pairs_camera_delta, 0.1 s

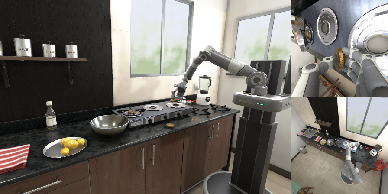R 289 15 1556, -53 83 -17, 64 53 55, 14, tips 0 -19 174, 30 15 177, 0 19 178, -30 16 177. Base. Camera 1346, 1 -98 -21

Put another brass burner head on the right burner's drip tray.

position x=+12 y=+3 z=+28 rotation rx=+1.1 ry=+0.4 rz=-1.8 grip=-14 thumb thumb_x=+0 thumb_y=+26 thumb_z=-13 index index_x=+0 index_y=-10 index_z=-4 middle middle_x=+0 middle_y=-17 middle_z=-7 ring ring_x=+0 ring_y=-13 ring_z=-5 | base forward=+0 left=+0 turn_left=+0.0
